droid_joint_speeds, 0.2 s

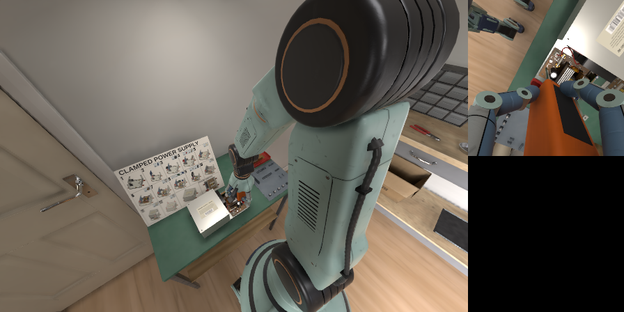R joints 9 8 142 2 27 -10, 289 -46 177, -1 0 -100, 100 0 -1, 34, tips 0 -17 145, 24 14 146, -28 16 145. Torso joints 317. Base. Camera 34 165 769, 56 -39 -73, -57 -82 0

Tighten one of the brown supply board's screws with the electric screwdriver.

[-0.06, 0.11, 0.14, 0.23, -0.35, -0.16, 0.86, 0.000, 0.000, 0.000, 0.000, 0.000, 0.000, 0.000, 0.000, 0.000, 0.000, 0.000, 0.000, 0.00]
